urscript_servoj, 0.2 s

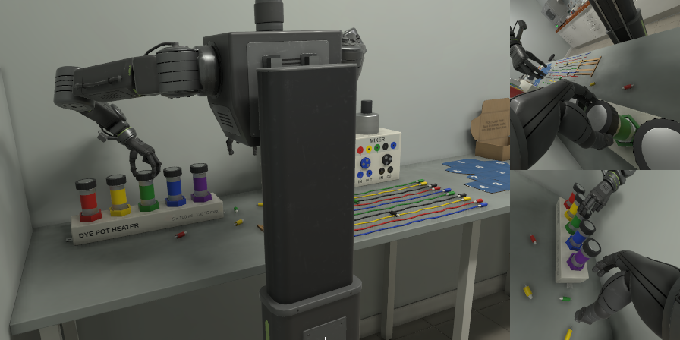R joints 104 44 -127 131 43 -37 61, 408 -71 223, 0 0 -100, 65 76 0, 66, tips 12 0 105, 20 79 105, 6 79 105, -9 34 56, -18 33 50. L joints 84 45 -108 73 130 -77 -111, 493 235 177, 0 0 -100, 60 80 0, 52, tips 13 -7 105, 20 -72 105, 5 -72 105, -8 -36 47, -19 -35 42. Torso joints 897. Base. Camera -825 452 528, 88 -40 -27, -43 -90 -4
servoj([1.8185, 0.7681, -2.2212, 2.2815, 0.7499, -0.6516, 1.0688]) # right
rq_move(46) # right
set_thumb([0.012, 0.000, 0.105]) # right
set_index([0.020, 0.079, 0.105]) # right
set_middle([0.006, 0.079, 0.105]) # right
set_ring([-0.009, 0.034, 0.056]) # right
set_little([-0.018, 0.033, 0.050]) # right
servoj([1.4740, 0.7796, -1.8902, 1.2683, 2.2766, -1.3471, -1.9370]) # left
rq_move(90) # left
set_thumb([0.013, -0.007, 0.105]) # left
set_index([0.020, -0.072, 0.105]) # left
set_middle([0.005, -0.072, 0.105]) # left
set_ring([-0.008, -0.036, 0.047]) # left
set_little([-0.019, -0.035, 0.042]) # left
set_torso([0.897])
set_base([0.000, 0.000, 0.0000])

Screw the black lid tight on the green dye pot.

rq_move(45) # right
set_ring([-0.009, 0.034, 0.055]) # right
set_little([-0.018, 0.033, 0.049]) # right
servoj([1.4721, 0.8166, -1.8846, 1.3091, 2.2839, -1.2807, -1.8488]) # left
rq_move(91) # left
set_thumb([0.013, -0.006, 0.105]) # left
set_index([0.020, -0.073, 0.105]) # left
set_little([-0.018, -0.035, 0.042]) # left
